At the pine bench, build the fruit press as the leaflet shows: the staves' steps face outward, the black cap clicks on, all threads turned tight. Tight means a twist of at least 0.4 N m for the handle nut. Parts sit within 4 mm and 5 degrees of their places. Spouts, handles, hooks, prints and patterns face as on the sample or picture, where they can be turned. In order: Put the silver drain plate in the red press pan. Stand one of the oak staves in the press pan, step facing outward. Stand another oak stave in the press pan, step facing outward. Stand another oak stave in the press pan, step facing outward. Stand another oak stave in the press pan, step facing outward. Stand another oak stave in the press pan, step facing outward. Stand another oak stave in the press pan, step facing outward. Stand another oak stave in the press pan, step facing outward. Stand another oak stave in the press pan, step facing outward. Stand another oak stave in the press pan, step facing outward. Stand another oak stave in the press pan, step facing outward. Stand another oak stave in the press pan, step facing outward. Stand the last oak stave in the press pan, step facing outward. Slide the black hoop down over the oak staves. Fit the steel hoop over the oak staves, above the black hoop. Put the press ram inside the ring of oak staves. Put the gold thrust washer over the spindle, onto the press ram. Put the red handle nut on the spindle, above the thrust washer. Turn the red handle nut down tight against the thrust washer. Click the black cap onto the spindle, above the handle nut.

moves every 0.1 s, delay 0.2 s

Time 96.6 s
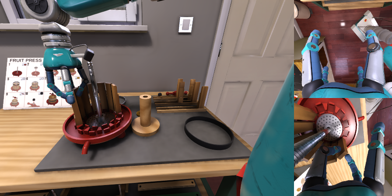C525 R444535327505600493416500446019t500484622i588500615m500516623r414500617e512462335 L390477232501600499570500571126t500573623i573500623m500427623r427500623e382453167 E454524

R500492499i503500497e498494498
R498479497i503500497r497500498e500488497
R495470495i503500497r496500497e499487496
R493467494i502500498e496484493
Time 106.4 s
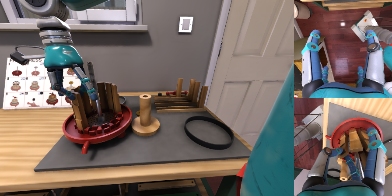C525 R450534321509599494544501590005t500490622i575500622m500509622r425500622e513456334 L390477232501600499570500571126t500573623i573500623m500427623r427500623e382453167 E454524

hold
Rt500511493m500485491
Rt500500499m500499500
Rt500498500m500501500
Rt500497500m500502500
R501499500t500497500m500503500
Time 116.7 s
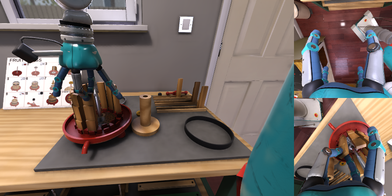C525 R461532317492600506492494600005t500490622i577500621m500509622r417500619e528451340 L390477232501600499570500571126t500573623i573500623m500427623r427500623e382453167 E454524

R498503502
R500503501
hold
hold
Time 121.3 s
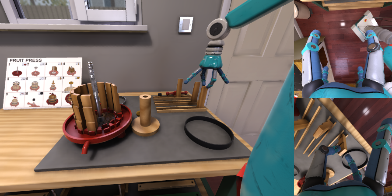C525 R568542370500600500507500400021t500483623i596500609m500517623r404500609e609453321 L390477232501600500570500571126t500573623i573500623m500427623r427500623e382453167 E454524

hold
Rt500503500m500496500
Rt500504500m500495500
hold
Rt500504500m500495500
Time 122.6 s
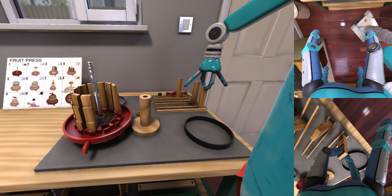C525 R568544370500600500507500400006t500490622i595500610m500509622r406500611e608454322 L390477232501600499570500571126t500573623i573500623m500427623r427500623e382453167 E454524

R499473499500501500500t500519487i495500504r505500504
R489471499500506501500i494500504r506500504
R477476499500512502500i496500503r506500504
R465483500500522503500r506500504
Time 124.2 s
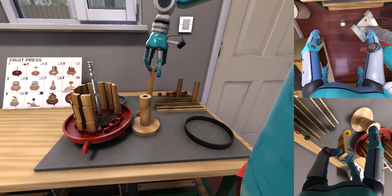C525 R505522362483598506403484484005t500490622i578500621m500509622r423500621e583454340 L390477232501600499570500571126t500573623i573500623m500427623r427500623e382453167 E454524

R472490451494535507500
R472490450493535507500
R473491451491536506500
R474493456490536506500
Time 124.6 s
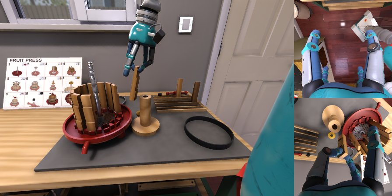C525 R491518341477597509410475536005t500490622i578500621m500509622r425500622e576451341 L390477232501600499570500571126t500573623i573500623m500427623r427500623e382453167 E454524

R477497463490533506500
R479508472493523504500
R481520481496511502500
R485527491498505501500e476510504
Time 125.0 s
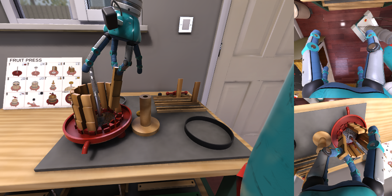C525 R480517323473596508441476577005t500490622i578500621m500509622r425500622e562449344 L390477232501600499570500571126t500573623i573500623m500427623r427500623e382453167 E454524

R490527499
R496516501
R500505500
hold
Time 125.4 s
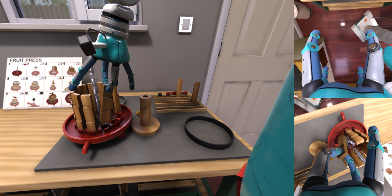C525 R474528320473596508446478582005t500490622i578500621m500509622r425500622e551453345 L390477232501600499570500571126t500573623i573500623m500427623r427500623e382453167 E454524

hold
R500502499501501500500
R500505498
R501504497
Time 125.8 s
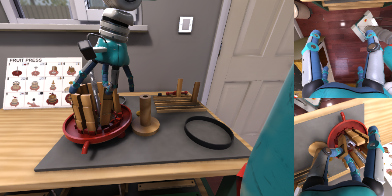C525 R474529320472596508447478582005t500490622i578500621m500509622r425500622e551454345 L390477232501600500570500571126t500573623i573500623m500427623r427500623e382453167 E454524

R502501498501500501500
R503500499
R504500499500500500500
R503499499500500499500
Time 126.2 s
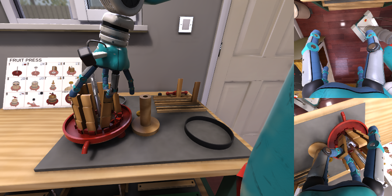C525 R474531319472595509447476582005t500490622i578500621m500509622r425500622e550455346 L390477232501600499570500571126t500573623i573500623m500427623r427500623e382453167 E454524

R501499500499500498500
R497499501498500495500
R492499502498500492500
R488499502497500490500
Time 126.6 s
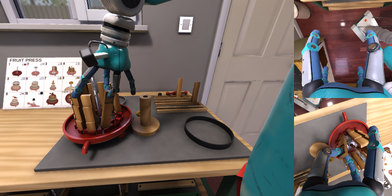C525 R475531319474596508447479582005t500490622i578500621m500509622r425500622e550455346 L390477232501600499570500571126t500573623i573500623m500427623r427500623e382453167 E454524

R487499502497500489500
R487500503497500489500
R488501503497500490500
R490502502497500493500
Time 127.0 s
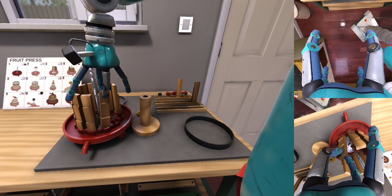C525 R470532321489599505444490583005t500490622i578500621m500509622r425500622e541455345 L390477232501600499570500571126t500573623i573500623m500427623r427500623e382453167 E454524

R494503501498500496500
R497503500500500498500
R500503500
hold
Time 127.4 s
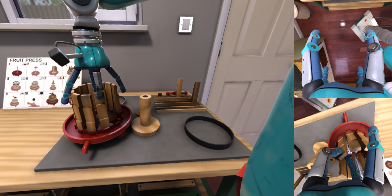C525 R466534322499600501444499583005t500490622i578500621m500509622r425500622e532457343 L390477232501600499570500571126t500573623i573500623m500427623r427500623e382453167 E454524

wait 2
R500499499t500510494m500484491
Rt500501500m500499500
Rt500498500m500501500
Rt500497500m500503500
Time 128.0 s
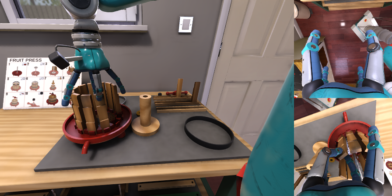C525 R466535322499600502444498583006t500490622i578500621m500509623r425500622e532458343 L390477232501600499570500571126t500573623i573500623m500427623r427500623e382453167 E454524

Rt500496499m500503499
Rm500504499
Rt500498500i502500499m500504500r497500499
Rt500498501i510500494m500504501r489500494
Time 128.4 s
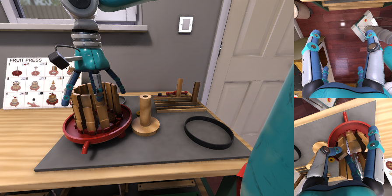C525 R466535322499600502444498583013t500486622i578500621m500512622r425500622e531458343 L390477232501600499570500571126t500573623i573500623m500427623r427500623e382453167 E454524

R501491498t500498501i513500491r486500492
R503479497t500498501i512500492r486500491
R505470495i510500492r489500492e506482497
R508468493m500501500r492500493
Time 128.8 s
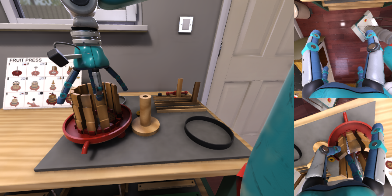C525 R466532321499600502444498583019t500484622i587500616m500516623r415500617e532457343 L390477232501600499570500571126t500573623i573500623m500427623r427500623e382453167 E454524

R513474500500495500500i504500497r494500495
R520485513499487500500i502500498
R527494525499478500500i503500497
R531499532500470500500i502500498
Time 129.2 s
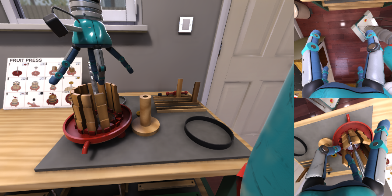C525 R470521321499600502439498579021t500483623i593500611m500517623r405500610e537450343 L390477232501600500570500571126t500573623i573500623m500427623r427500623e382453167 E454524

R534501535501466500500e540504504
R537502538501465500500e542503501
R539502540500465500500e542504499
R539502540500464500500
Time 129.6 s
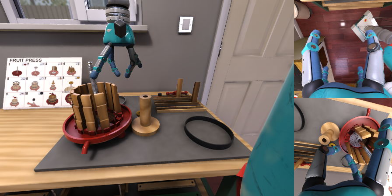C525 R484521336499600501411498545021t500483623i596500609m500517623r404500608e553452345 L390477232501600500570500571126t500573623i573500623m500427623r427500623e382453167 E454524

R539502540501464500500
R539502540501464500500
R539502540500464499500
R538502539500464500500
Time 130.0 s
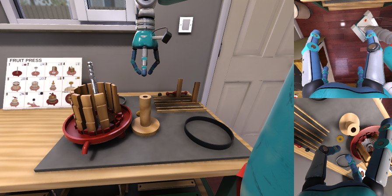C525 R501523354498600501400498493021t500483623i596500609m500517623r404500608e571454344 L390477232501600500570500571126t500573623i573500623m500427623r427500623e382453167 E454524

R538501540501464500500
R538501540501464500500
R538502539501464500500e512500495
R538502539501464500500
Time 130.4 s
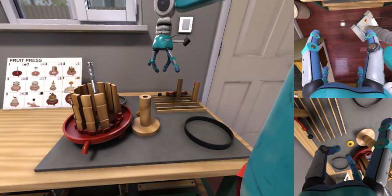C525 R518524371499600500418499443021t500483623i596500609m500517623r404500608e582456341 L390477232501600500570500571126t500573623i573500623m500427623r427500623e382453167 E454524

R538501540501464500500
R538503539501464500500
R535504537501464500500
R530504532501464500500
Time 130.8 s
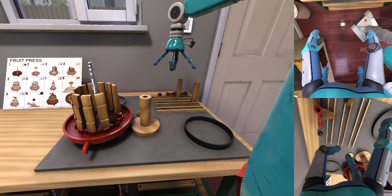C525 R535525389499600499458499409021t500483623i596500609m500517623r404500608e586457339 L390477232501600500570500571126t500573623i573500623m500427623r427500623e382453167 E454524

R525510525501471500500
R520520520501483500500
R512525513501493500500
R505525506501497500500
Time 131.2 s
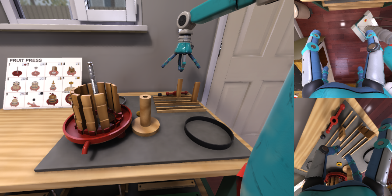C525 R547530402500600499502499400021t500483623i596500609m500517623r404500608e584461341 L390477232501600500570500571126t500573623i573500623m500427623r427500623e382453167 E454524

R501523501e495505502
R500521499e495504502
R500514499e497505502
R501507499e499505502
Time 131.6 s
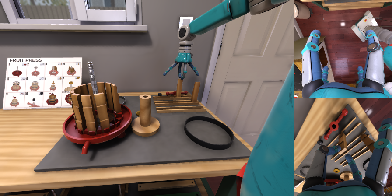C525 R549541405500600500507500400021t500483623i596500609m500517623r404500608e582466343 L390477232501600499570500571126t500573623i573500623m500427623r427500623e382453167 E454524

hold
hold
hold
R501499501500500499500
R501499502
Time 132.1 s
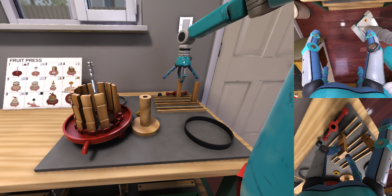C525 R549544405500600500507500400021t500483623i596500609m500517623r404500608e581467343 L390477232501600500570500571126t500573623i573500623m500427623r427500623e382453167 E454524

hold
hold
hold
Rt500504500m500495500
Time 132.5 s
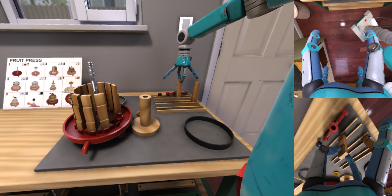C525 R549544405501600500507500400021t500483623i596500609m500517623r404500608e580468344 L390477232501600499570500571126t500573623i573500623m500427623r427500623e382453167 E454524

hold
Rt500504500m500495500
Rt500505500m500495500
Rm500495500
Rt500504500m500495500
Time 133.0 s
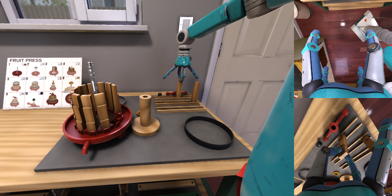C525 R549544405501600500507500400013t500487623i596500609m500513623r404500608e580468344 L390477232501600499570500571126t500573623i573500623m500427623r427500623e382453167 E454524

Rt500503498m500493497
Rt500512493i497500503m500482488r504500503
Rt500519487i495500504m500472478r505500504
Rt500521485m500471476r505500504
R501491499t500521485i495500504r505500504
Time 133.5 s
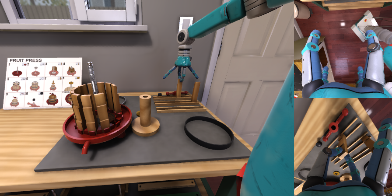C525 R549544405501600500507500400007t500489623i596500609m500510623r404500609e580468344 L390477232501600499570500571126t500573623i573500623m500427623r427500623e382453167 E454524

R501478499500501500500i495500504m500472478r505500504
R495470496500504500500i494500504r505500504
R484471489500509501500r506500504
R472477482499517502500t500520486i494500504r506500504
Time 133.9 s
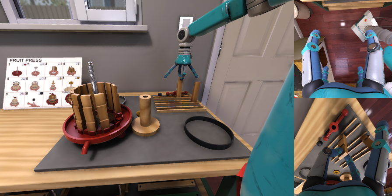C525 R550541405501600500506500400005t500490622i590500614m500509622r410500614e581466343 L390477232501600499570500571126t500573623i573500623m500427623r427500623e382453167 E454524

R464484477498527503500i494500503r506500503
R456487472497534504500i494500503r506500503
R450487469496536505500r506500503e492491501
R449487466496536505500i495500502r506500503
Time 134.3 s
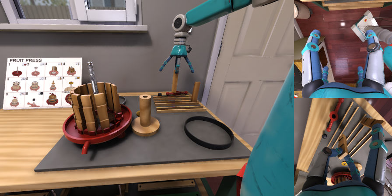C525 R538531398498600499481499402005t500490622i583500618m500509622r417500618e582462342 L390477232501600499570500571126t500573623i573500623m500427623r427500623e382453167 E454524

R449487464495537504500
R453487461494537504500
R458487457494536504500
R465488453493536505500e498490498
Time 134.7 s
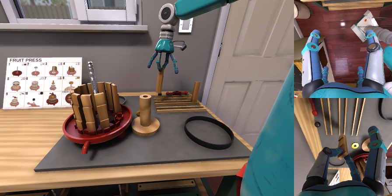C525 R516526384490599497433491427005t500490622i577500621m500509622r423500621e579458343 L390477232501600499570500571126t500573623i573500623m500427623r427500623e382453167 E454524

R469487448492536505500
R473487445491536504500
R474488443491536503500
R475489445490536503500
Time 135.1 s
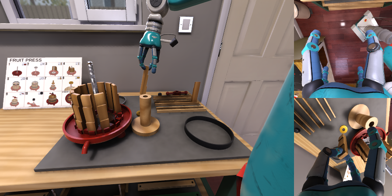C525 R499521363481598496406480472005t500490622i576500621m500509622r424500622e577454342 L390477232501600499570500571126t500573623i573500623m500427623r427500623e382453167 E454524

R478492451489535502500
R480501460491529501500e483495503
R481514470494518501500e480500505
R484523480497508501500e479507506
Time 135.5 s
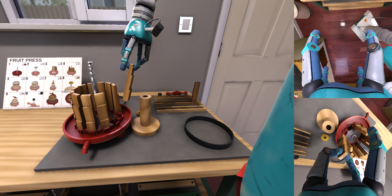C525 R488517340474596494407476527005t500490622i576500621m500509622r424500622e573452342 L390477232501600499570500571126t500573623i573500623m500427623r427500623e382453167 E454524

R488529491499503500500e481510506
R493523497
R498510499
hold
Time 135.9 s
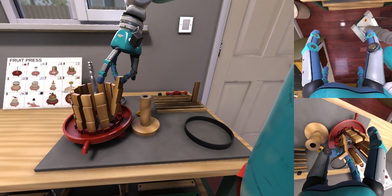C525 R480526330472596494413478544005t500490622i576500621m500509622r424500622e564454345 L390477232501600499570500571126t500573623i573500623m500427623r427500623e382453167 E454524

hold
hold
R501502499499501500500
R501505499499502500500
